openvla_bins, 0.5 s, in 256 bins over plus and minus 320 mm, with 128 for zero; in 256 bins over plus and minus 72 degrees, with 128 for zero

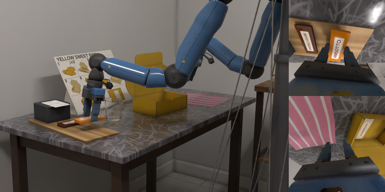R 229 -92 2273, -32 91 25, -45 9 -89, 40. L -220 84 1783, -15 98 10, 65 17 -74, 47. Base. Camera 1271, 1 -98 -21

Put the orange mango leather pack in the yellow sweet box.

128 128 128 128 128 128 108 163 103 157 127 165 142 121 128 128 128
